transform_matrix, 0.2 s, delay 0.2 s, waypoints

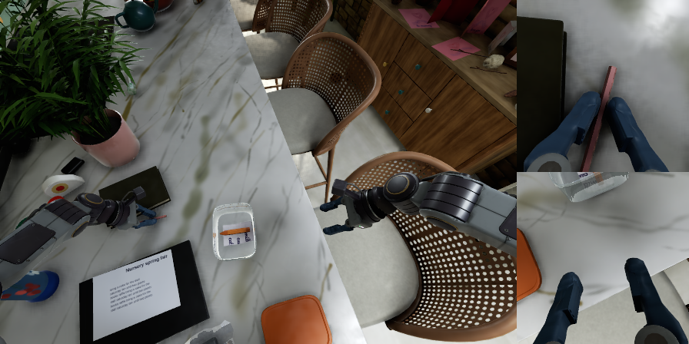R 379 -185 165, 5 58 -82, 100 -8 0, 40. L 469 304 16, 12 -49 -87, -97 -24 0, 6. Base. Camera 226 -5 680, 49 -4 -87, -8 -100 0
right matrix: 0.065 0.997 0.048 0.379 0.813 -0.081 0.576 -0.185 0.578 0.002 -0.816 0.165; gripper: 0.040
left matrix: 0.206 -0.972 0.116 0.469 -0.840 -0.237 -0.488 0.304 0.501 0.003 -0.865 0.016; gripper: 0.006
base: 0.000 0.000 0.000

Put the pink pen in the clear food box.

left matrix: 0.202 -0.971 0.124 0.470 -0.840 -0.237 -0.488 0.303 0.504 -0.006 -0.864 0.023; gripper: 0.000
